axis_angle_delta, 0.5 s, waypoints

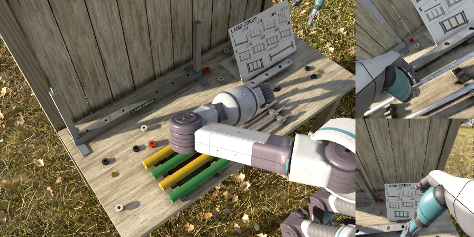R 638 -362 432, 19 42 -88, 91 -42 -1, 119, tips 21 -14 152, 30 130 154, 6 130 154. L 620 -28 55, 0 -1 -100, -100 6 0, 6, tips 22 -45 153, 34 -72 155, 8 -72 154. Base. Camera -1 826 1326, 49 -36 -80, -63 -78 -4

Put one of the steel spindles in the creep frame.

right position: 0.0 0.0 0.0; thumb: 0.0 0.0 0.0; index: 0.0 0.0 0.0; middle: 0.0 0.0 0.0
left position: 11.4 1.1 7.5; rotation: -0.91 -0.26 0.32 19.4; gripper: 0.0; thumb: 0.2 -1.7 -0.6; index: -0.2 0.9 -0.3; middle: 0.0 0.8 -0.3
base: 0.0 0.0 0.0
